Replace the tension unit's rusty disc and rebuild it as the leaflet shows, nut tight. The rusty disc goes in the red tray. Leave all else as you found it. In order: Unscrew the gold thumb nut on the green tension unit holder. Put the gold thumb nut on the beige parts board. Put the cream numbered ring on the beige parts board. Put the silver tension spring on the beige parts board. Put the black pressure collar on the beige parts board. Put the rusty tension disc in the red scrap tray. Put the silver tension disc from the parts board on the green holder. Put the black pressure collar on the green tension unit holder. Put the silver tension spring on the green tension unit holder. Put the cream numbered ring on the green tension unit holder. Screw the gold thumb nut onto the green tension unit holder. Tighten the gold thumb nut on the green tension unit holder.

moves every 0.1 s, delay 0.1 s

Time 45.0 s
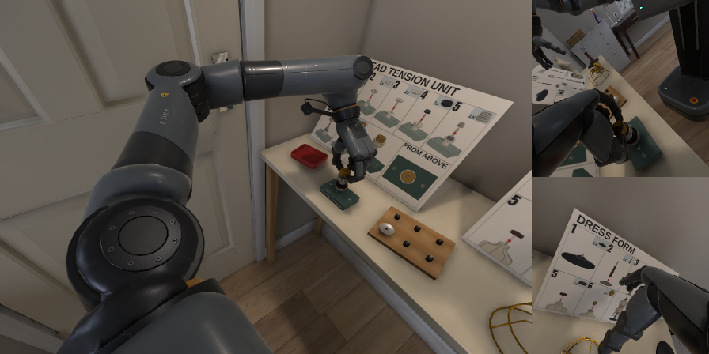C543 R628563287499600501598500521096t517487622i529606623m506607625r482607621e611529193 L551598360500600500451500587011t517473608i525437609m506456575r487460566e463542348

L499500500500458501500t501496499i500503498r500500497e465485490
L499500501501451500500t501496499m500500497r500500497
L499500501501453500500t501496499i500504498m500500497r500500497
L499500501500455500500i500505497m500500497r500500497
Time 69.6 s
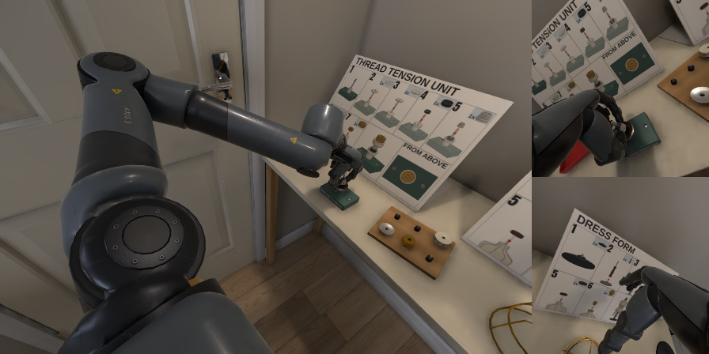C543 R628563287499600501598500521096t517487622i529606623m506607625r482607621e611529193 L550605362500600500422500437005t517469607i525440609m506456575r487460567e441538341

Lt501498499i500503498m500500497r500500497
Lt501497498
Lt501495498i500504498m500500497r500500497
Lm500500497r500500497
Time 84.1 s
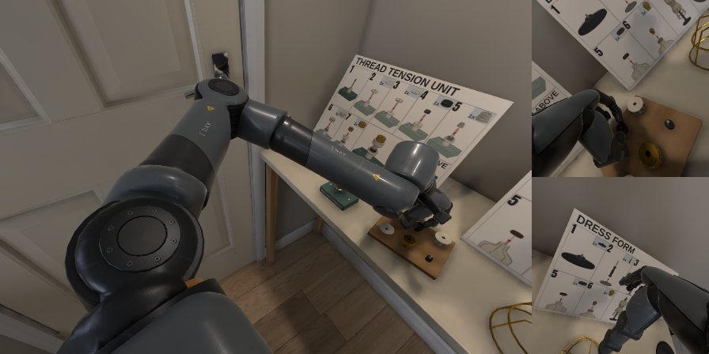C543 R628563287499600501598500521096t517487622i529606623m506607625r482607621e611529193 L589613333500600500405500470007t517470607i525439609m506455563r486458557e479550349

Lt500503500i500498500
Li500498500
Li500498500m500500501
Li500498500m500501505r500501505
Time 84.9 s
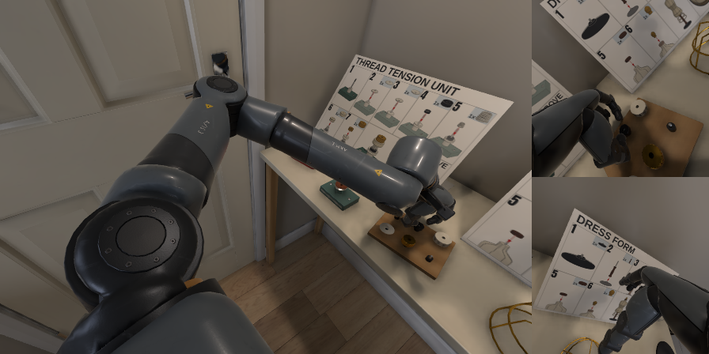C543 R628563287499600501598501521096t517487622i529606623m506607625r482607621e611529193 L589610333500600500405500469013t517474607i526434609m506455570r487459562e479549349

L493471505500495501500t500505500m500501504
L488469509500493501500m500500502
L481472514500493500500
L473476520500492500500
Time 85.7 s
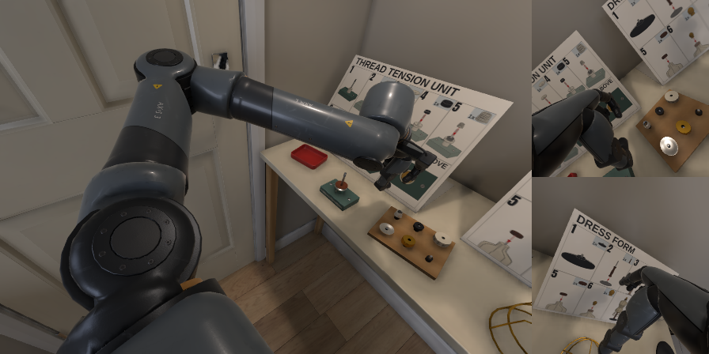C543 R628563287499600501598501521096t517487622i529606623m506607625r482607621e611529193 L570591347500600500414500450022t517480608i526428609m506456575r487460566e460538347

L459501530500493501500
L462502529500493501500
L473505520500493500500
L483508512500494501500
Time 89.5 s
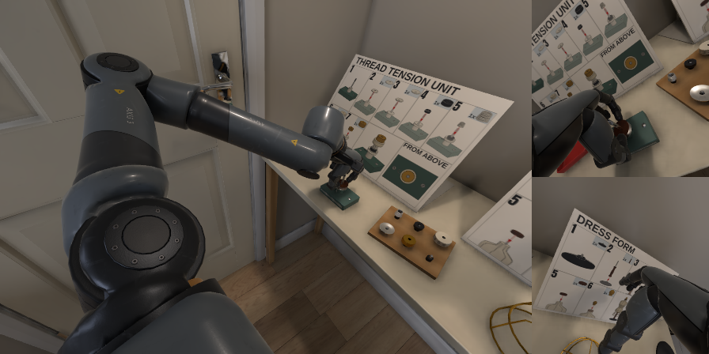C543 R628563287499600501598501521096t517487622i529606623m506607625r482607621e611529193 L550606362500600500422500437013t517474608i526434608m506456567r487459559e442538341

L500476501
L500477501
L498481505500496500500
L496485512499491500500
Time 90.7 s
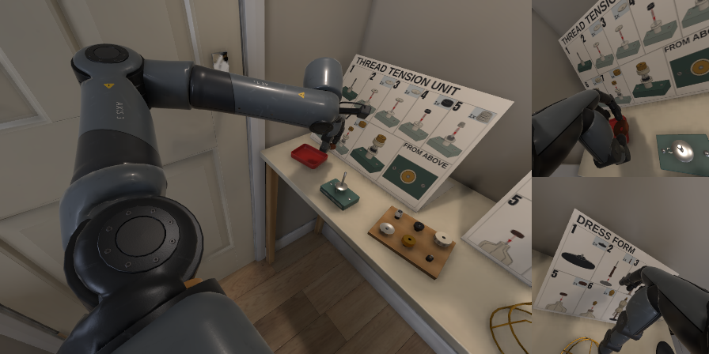C543 R628563287499600501598500521096t517487622i529606623m506607625r482607621e611529193 L542591384499600495455495411013t517474608i526434609m506456568r487459560e442535341

L490509526499482501500
L491511524499482501500
L493515520499482501500
L494517517499483500500
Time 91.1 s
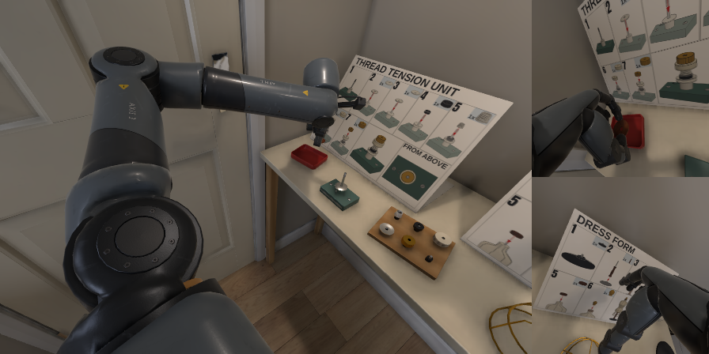C543 R628563287499600501598500521096t517487622i529606623m506607625r482607621e611529193 L538595395500600492481492402013t516474608i526434609m506456568r487459560e447536343

L495518513499483500500
L496518509499484501500
L498518505499485501500
L499518503499485501500
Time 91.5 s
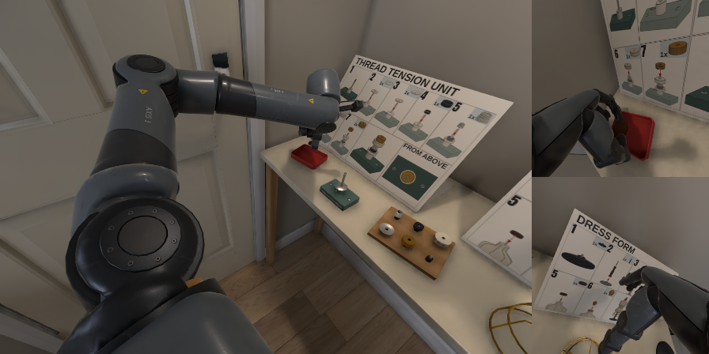C543 R628563287499600501598500521096t517487622i529606623m506607625r482607621e611529193 L536603401502599490506490401013t516474608i526434609m506456568r487459560e452540346

L499514502499486501500
L500510500499488501500
L500505499499493500500
hold
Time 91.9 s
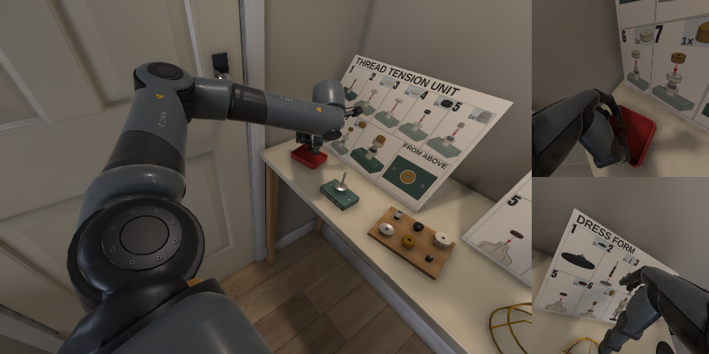C543 R628563287499600501598500521096t517487622i529606623m506607625r482607621e611529193 L535609402503599489527488404013t516474608i526434609m506456568r487459560e457543347

L500500500
L500500500
hold
L498503501
L496508501500499500500
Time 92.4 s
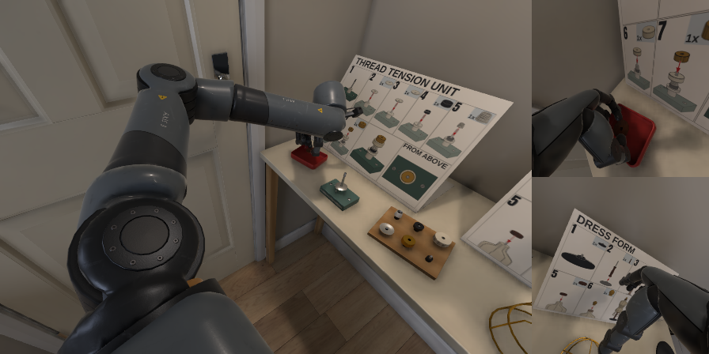C543 R628563287499600501598500521096t517487622i529606623m506607625r482607621e611529193 L535610402504599488529488405013t516474608i526434609m506456568r487459560e458543347

L496512501
L498514501500499500500e504501501
L500512500
L501509500
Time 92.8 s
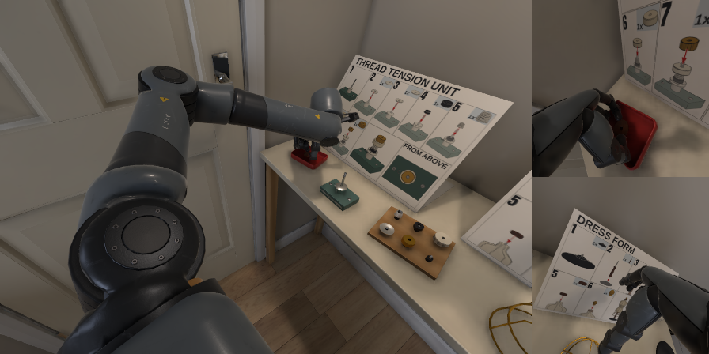C543 R628563287499600501598500521096t517487622i529606623m506607625r482607621e611529193 L534614403504599488530488405013t516474608i526434609m506456568r487459560e458544347

hold
L499502500
hold
hold
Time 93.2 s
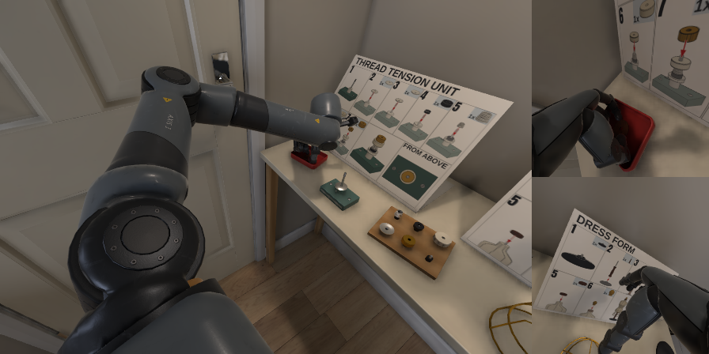C543 R628563287499600501598500521096t517487622i529606623m506607625r482607621e611529193 L534617403504599489530488405013t516474608i526434608m506456568r487459560e458545348

Lt501497499i500502500
Lt500499500i500501500
Lt500501500i500499500
Lt500502500i500498500
Lt500503500i500497500
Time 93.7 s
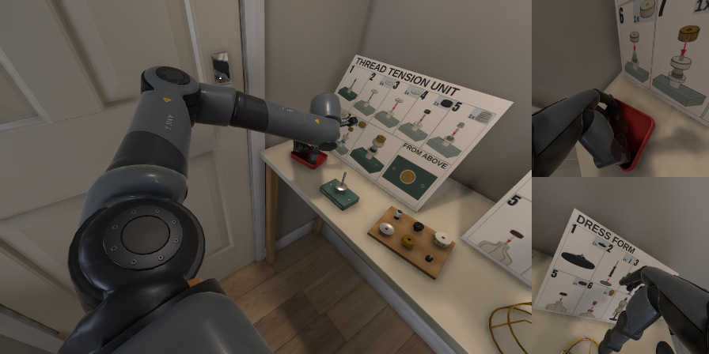C543 R628563287499600501598500521096t517487622i529606623m506607625r482607621e611529193 L534617403504599489530488405013t516475608i526434608m506456568r487459560e458545348

Lt500503500i500496501
Lt500503500i500495501
Li500495501
Li500495501
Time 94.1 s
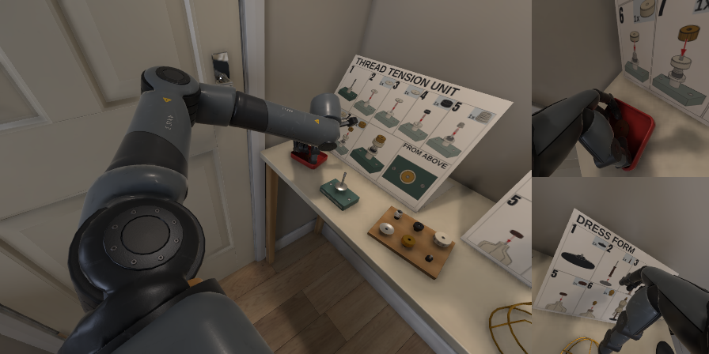C543 R628563287499600501598500521096t517487622i529606623m506607625r482607621e611529193 L534617403504599489530488405018t516478608i526431608m506456568r487459560e458545348

hold
L500499500
L500495500i500497501
L500489501
L500483500i500501500m500500502r500501502
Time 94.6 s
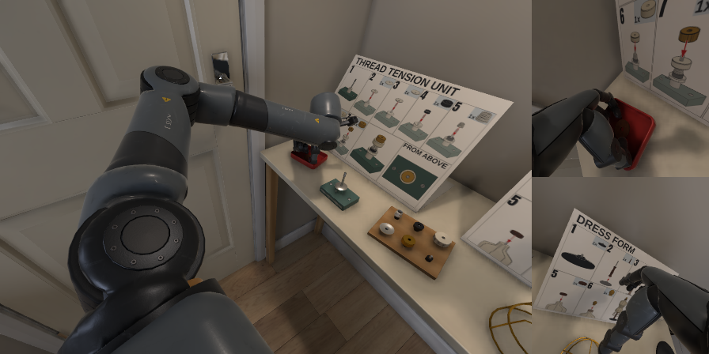C543 R628563287499600501598500521096t517487622i529606623m506607625r482607621e611529193 L534616403504599489530488405021t516479608i526427609m506456568r487459560e458544348

L501478499500502500500t501501500i500501500m500500505r500501504
L502475498501507500500m500500505r500501505
L502472496501510500500m500500504r500500504
L504471492501513499500r500500503
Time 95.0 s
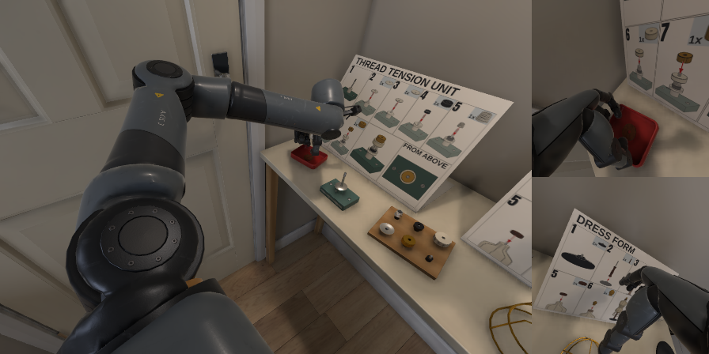C543 R628563287499600501598501521096t517487622i529606623m506607625r482607621e611529193 L534607402503599489526489404021t517479608i526428609m506456572r487460563e456541347

L508471486501514499500m500500502
L511474478501515500500
L515477471501516500500
L517484466501516499500
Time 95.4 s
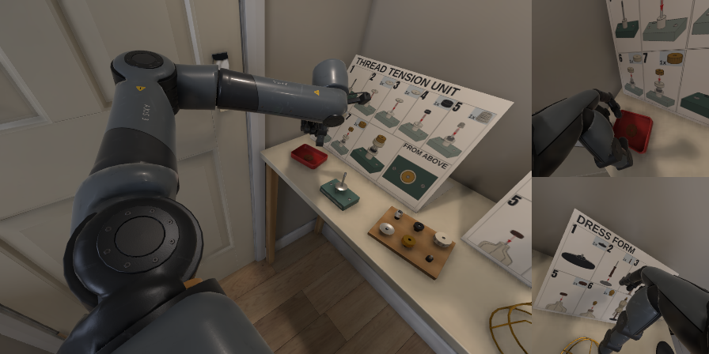C543 R628563287499600501598500521096t517487622i529606623m506607625r482607621e611529193 L537595396502600490505490401022t517480608i526428609m506456575r487460566e451537345

L519490461501517499500
L521494459501518499500e499494498
L523497456501519499500
L523499455501518499500
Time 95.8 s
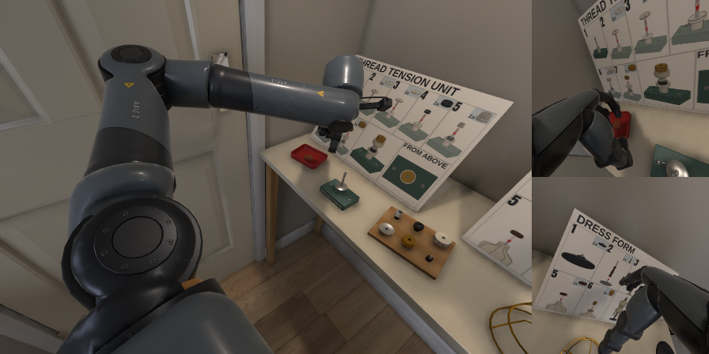C543 R628563287499600500598500521096t517487622i529606623m506607625r482607621e611529193 L546590380500600492479493403022t517480608i526428609m506456575r487460566e450535344

L522500454501518499500
L522500455501519499500
L522500455501519499500
L522502455500519500500e514500504
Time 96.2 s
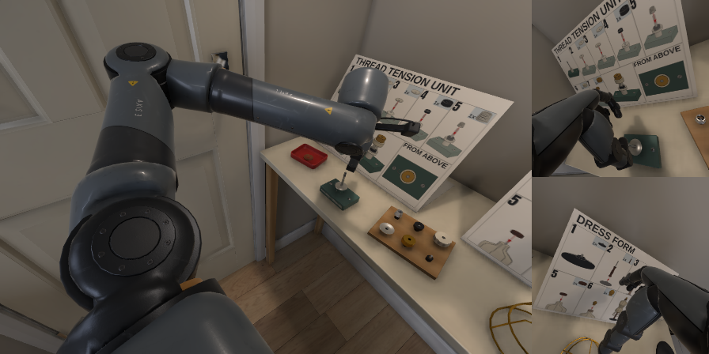C543 R628563287499600501598500521096t517487622i529606623m506607625r482607621e611529193 L556589360500600495452496412022t517480608i526428609m506456575r487460566e452535345

L521506458500518500500e515500504
L519510462501517499500
L516515467501517498500
L513520473500517499500
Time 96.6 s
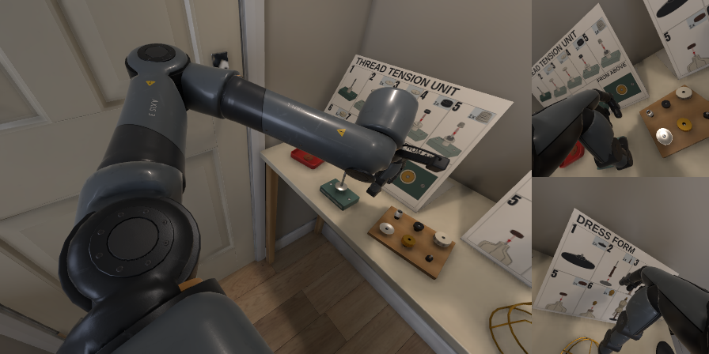C543 R628563287499600501598500521096t517487622i529606623m506607625r482607621e611529193 L565592342499600497430497429022t517480608i526428609m506456575r487460566e459536346

L509524479500516499500
L506525487501514499500
L503524492501514499500
L501521496501513499500
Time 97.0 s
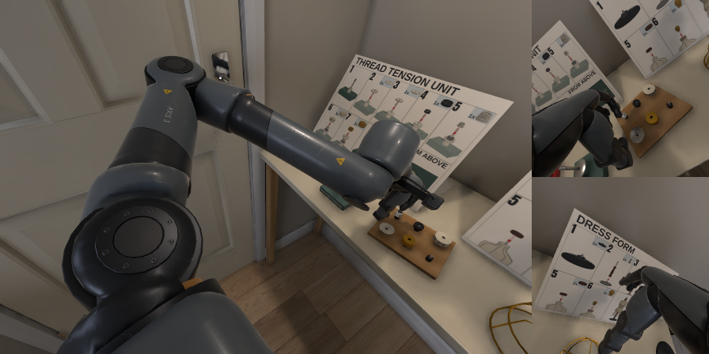C543 R628563287499600501598500521096t517487622i529606623m506607625r482607621e611529193 L570602332499600499415499447022t517480608i526428609m506456575r487460566e463541348

L500514499500510499500
L500506500500505499500
hold
hold
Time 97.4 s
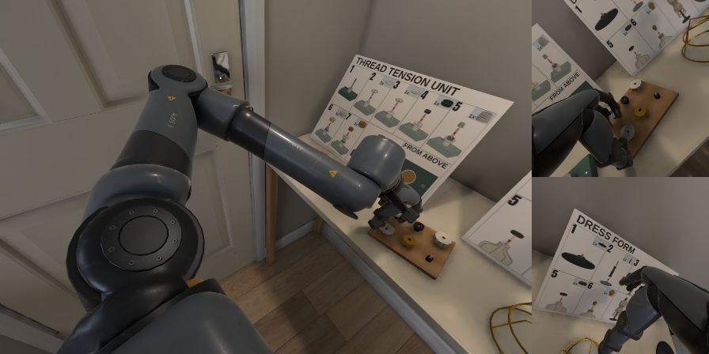C543 R628563287499600501598500521096t517487622i529606623m506607625r482607621e611529193 L570608331500600500408500461022t517480608i526428609m506456575r487460566e462544348

L500506500
L500511500
L501512500
L500510499e501502501
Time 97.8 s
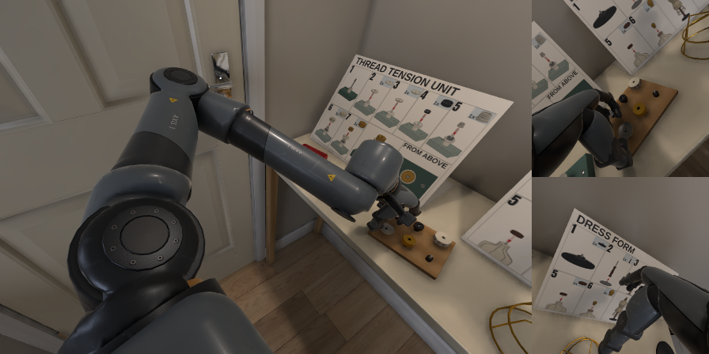C543 R628563287499600501598500521096t517487622i529606623m506607625r482607621e611529193 L570611331500600500408500461022t517480608i526428609m506456575r487460566e462545348

L500506499
hold
hold
Lt500497500i500503500
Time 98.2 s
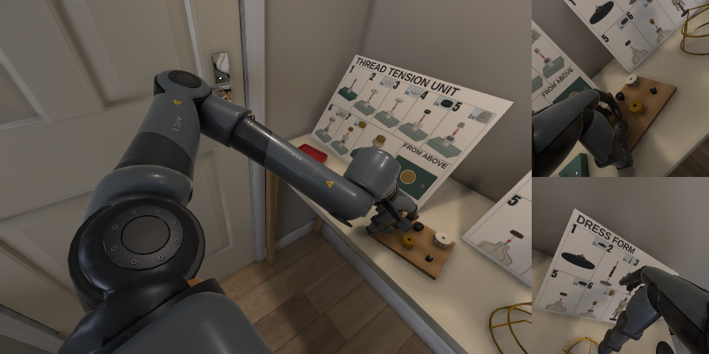C543 R628563287499600501598500521096t517487622i529606623m506607625r482607621e611529193 L570614331500600500408500460022t517480608i526428609m506456575r487460566e463546348

Lt500492500i499508500
Lt500497500i500501500
Lt500497499i500502499m500500498r500500499
Lt500498499i500501499m500500497r500500497
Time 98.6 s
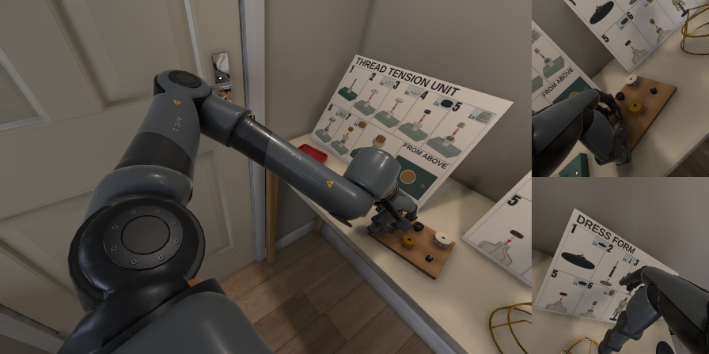C543 R628563287499600501598500521096t517487622i529606623m506607625r482607621e611529193 L570614331500600500408500460015t517475608i526431609m506456575r487460566e463546348

Li500503499m500500497
Lt501496499i500504499m500500497r500500497
Lt501497499i500502499m500500497r500500497
Lt501498500i500502500m500500497
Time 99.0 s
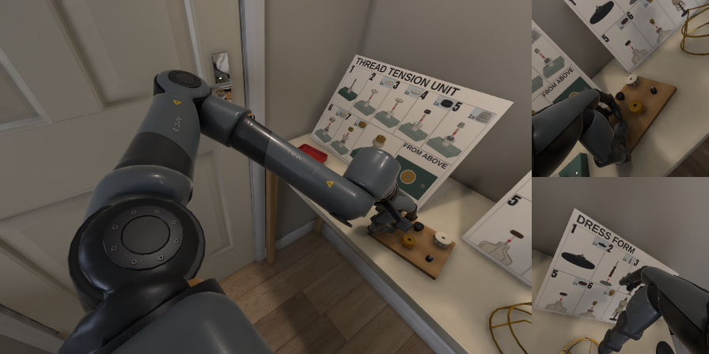C543 R628563287499600501598500521096t517487622i529606623m506607625r482607621e611529193 L570614331500600500408500460014t517474607i526432608m506456571r487460563e463546348

Lm500500497r500499498
hold
L500501500t500497499
hold
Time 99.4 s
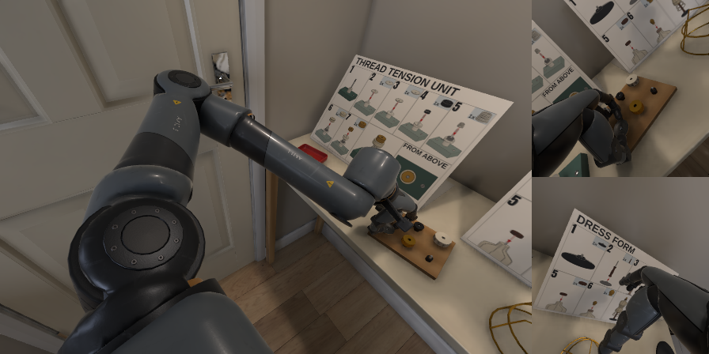C543 R628563287499600501598500521096t517487622i529606623m506607625r482607621e611529193 L570614331500600500408500460014t517474608i526433609m506456568r487459560e463546348

L500499500
L500490500i500503499
L500480501
L499474502500498500500
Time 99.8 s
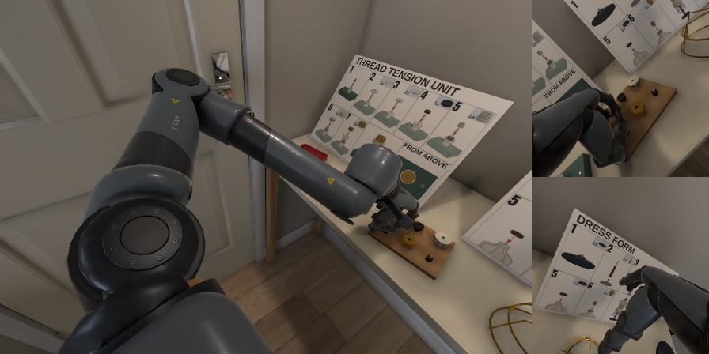C543 R628563287499600500598501521096t517487622i529606623m506607625r482607621e611529193 L570611331500600500408500460014t517474608i526432609m506456568r487459560e462545348

L497471504500496500500
L493471510500494500500
L490473516500494500500
L485477524500494500500
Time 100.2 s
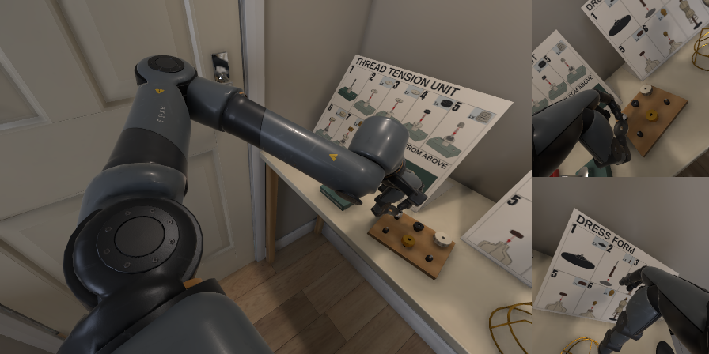C543 R628563287499600501598501521096t517487622i529606623m506607625r482607621e611529193 L568599335500600500411500454014t517474608i526432609m506456568r487459560e459540347

L480483531500493501500
L476490536500493501500
L474495539500493500500
L475500538500493500500
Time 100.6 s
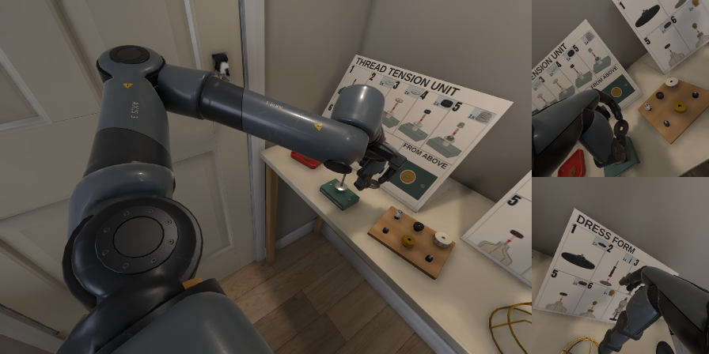C543 R628563287499600501598501521096t517487622i529606623m506607625r482607621e611529193 L559592348500600500416500445014t517474608i526432609m506456568r487459560e449536344

L478503534500494501500
L484506524500495501500t501497499
L491508514500495500500
L497505505501497500500
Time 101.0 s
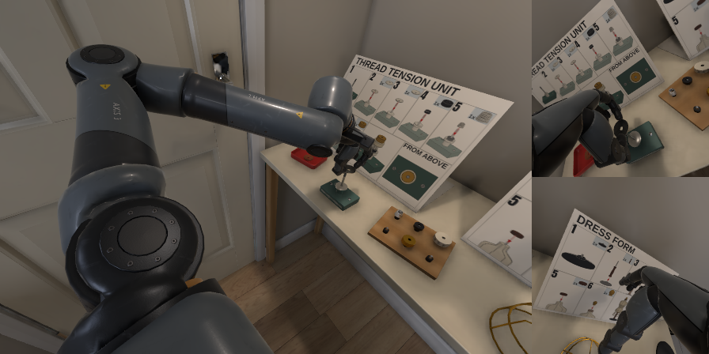C543 R628563287499600501598500521096t517487622i529606623m506607625r482607621e611529193 L550594361500600499421499438014t517474608i526432609m506456568r487459560e441535340

L499502501
hold
hold
hold
L500502499
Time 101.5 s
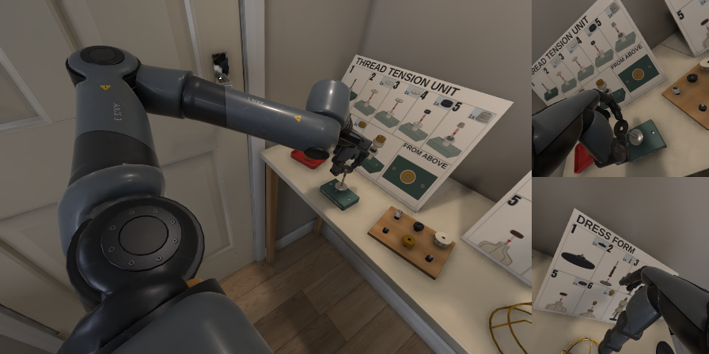C543 R628563287499600501598500521096t517487622i529606623m506607625r482607621e611529193 L550595362500600500422500437014t517474608i526432609m506456568r487459560e440535340

L500504498
L500505498
L500505499e502498500
L500505500
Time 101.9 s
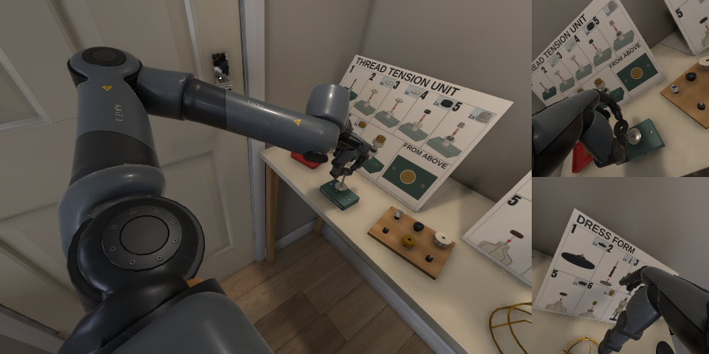C543 R628563287499600501598500521096t517487622i529606623m506607625r482607621e611529193 L550597362500600500422500437014t517474608i526433609m506456568r487459560e441536340

L500504500
L500505500
L500505500
L500505500
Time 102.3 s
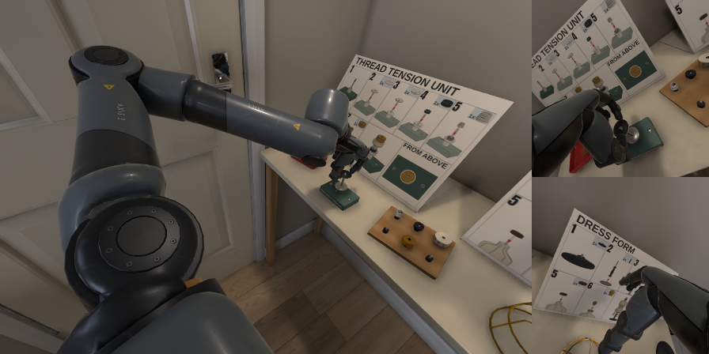C543 R628563287499600501598500521096t517487622i529606623m506607625r482607621e611529193 L550599362500600500422500437014t517474608i526433609m506456568r487459560e441535341

L500505500
L500505500
L500505500
L500505500
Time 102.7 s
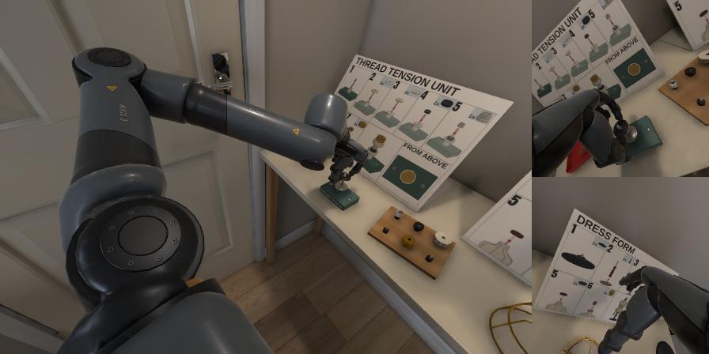C543 R628563287499600501598500521096t517487622i529606623m506607625r482607621e611529193 L550601362500600500422500437014t517474608i526433609m506456568r487459560e441536341

L500505500
L500505500
L500505500
L500505500
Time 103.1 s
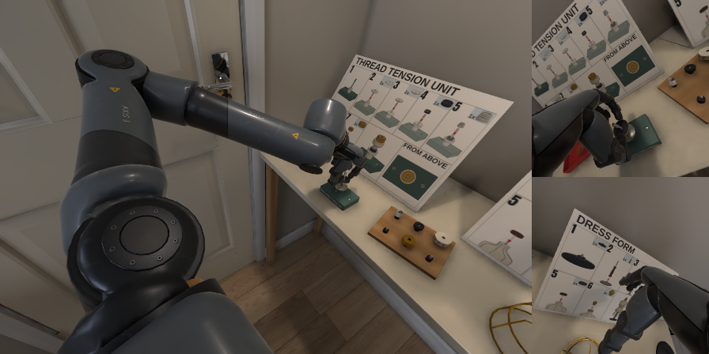C543 R628563287499600501598500521096t517487622i529606623m506607625r482607621e611529193 L550603362499600500422500437014t517474608i526433609m506456568r487459560e442537341

L500505500499500499500
L500505500
L500505500500500500500
L500506499
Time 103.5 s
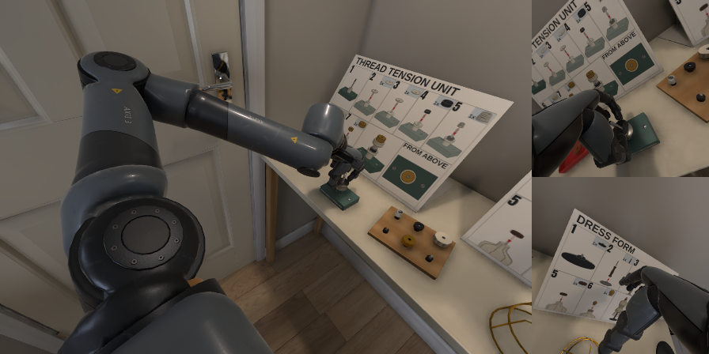C543 R628563287499600501598500521096t517487622i529606623m506607625r482607621e611529193 L550605362500600500422500437014t517474608i526433609m506456568r487459560e442537341

L500505499
L500505500
L500504500
L500503500
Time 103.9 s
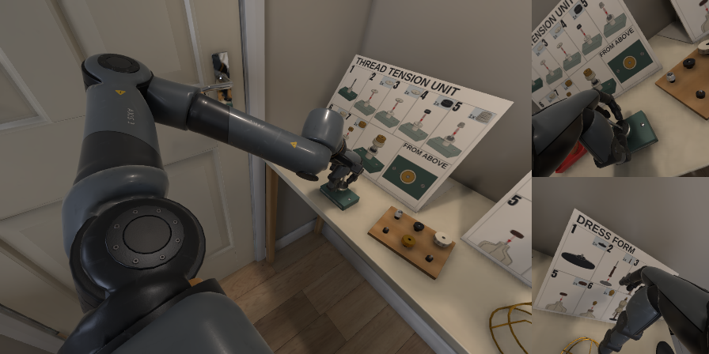C543 R628563287499600501598500521096t517487622i529606623m506607625r482607621e611529193 L550608362500600500422500437014t517474608i526433608m506456568r487459560e442538342

hold
Lt501496499i500503499m500500499r500500499
hold
L500500500
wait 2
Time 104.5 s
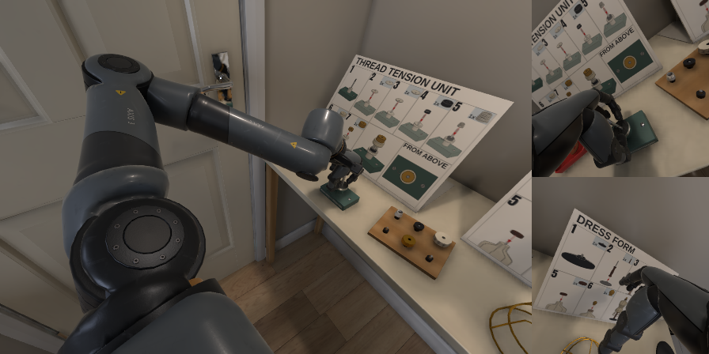C543 R628563287499600501598500521096t517487622i529606623m506607625r482607621e611529193 L550608362500600500422500437014t517474607i526433608m506456567r487459559e442538342

hold
hold
Lt501499500i500501500
Lt500501500i500499500
hold
